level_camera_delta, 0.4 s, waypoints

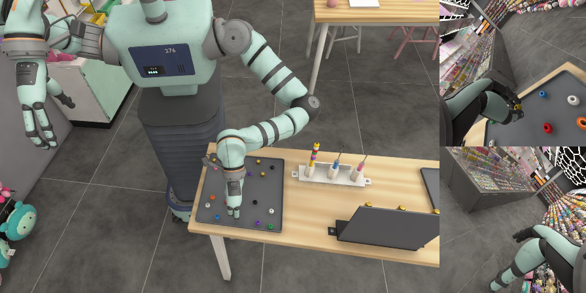R -324 341 348, 0 100 0, -3 0 -100, 81, tips 13 -10 103, 18 89 104, 3 90 105. L -27 747 354, 0 100 0, -8 0 100, 9, tips 12 -28 105, 20 -49 106, 6 -50 106. Base. Camera 1592, -7 78 62, 100 9 0

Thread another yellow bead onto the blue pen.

R500500501500500500500 L569437526500495500491t500498500i499502499m500500500
